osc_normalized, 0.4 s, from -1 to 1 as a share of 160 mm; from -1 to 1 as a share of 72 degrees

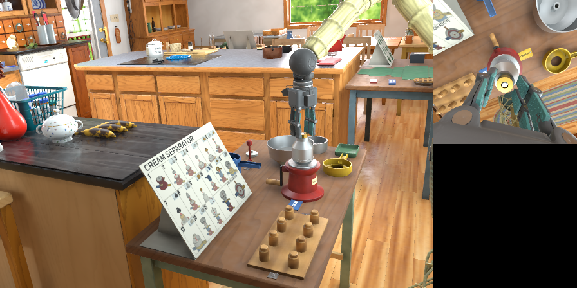R 588 -52 235, -1 1 -100, -62 -78 0, 42. Base. Camera 206 1205 668, 47 -82 -34, -88 -48 -7

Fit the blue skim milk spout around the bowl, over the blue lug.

[0.038, -0.025, 0.121, 0.000, -0.001, 0.018, 0.25, 0.000, 0.000, 0.000]
